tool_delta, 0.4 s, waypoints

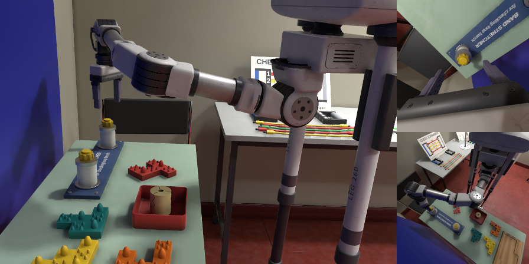R -278 307 1168, 0 100 0, -41 0 -91, 91. Base. Camera 477, 2 32 95, 100 -5 0

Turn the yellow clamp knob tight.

R517499460500500500519 B500500500
